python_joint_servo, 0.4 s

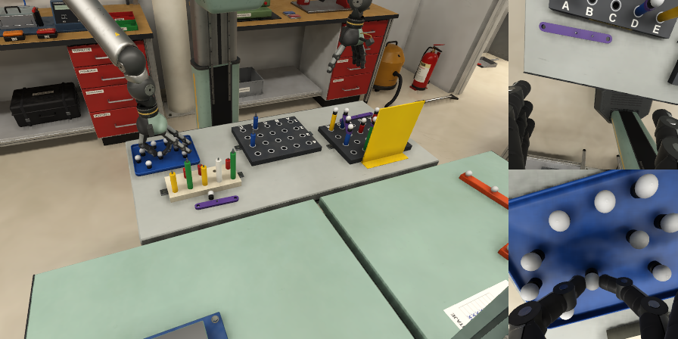R joints 82 75 -117 102 -52 -7 44, 406 -443 884, 3 6 -100, 32 94 7, 11, tips 0 -16 144, 23 97 134, 0 13 145, -23 95 135. L joints 118 61 -130 125 -70 2 -120, 415 317 1052, 0 0 -100, 0 -100 0, 126, tips 0 76 145, 23 -74 147, 0 -74 147, -23 -74 147. Torso joints 872. Base. Camera 1276 -611 1540, -64 40 -65, 50 87 4
right.servo_j([1.424, 1.305, -2.044, 1.784, -0.916, -0.120, 0.760])
right.gripper.move(0.011)
right.move_thumb(0.000, -0.016, 0.144)
right.move_index(0.023, 0.097, 0.134)
right.move_middle(0.000, 0.013, 0.145)
right.move_ring(-0.023, 0.095, 0.135)
left.servo_j([2.061, 1.065, -2.271, 2.188, -1.223, 0.040, -2.094])
left.gripper.move(0.126)
left.move_thumb(0.000, 0.076, 0.145)
left.move_index(0.023, -0.074, 0.147)
left.move_middle(0.000, -0.074, 0.147)
left.move_ring(-0.023, -0.074, 0.147)
torso.move(0.872)
base.move(0.000, 0.000, 0.000)

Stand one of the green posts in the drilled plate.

right.servo_j([1.495, 1.248, -1.980, 1.755, -1.042, -0.069, 0.785])
right.gripper.move(0.000)
right.move_thumb(0.000, 0.014, 0.127)
right.move_index(0.023, 0.087, 0.140)
right.move_middle(0.000, -0.029, 0.116)
right.move_ring(-0.023, 0.090, 0.139)
left.servo_j([2.060, 1.064, -2.271, 2.186, -1.222, 0.040, -2.095])
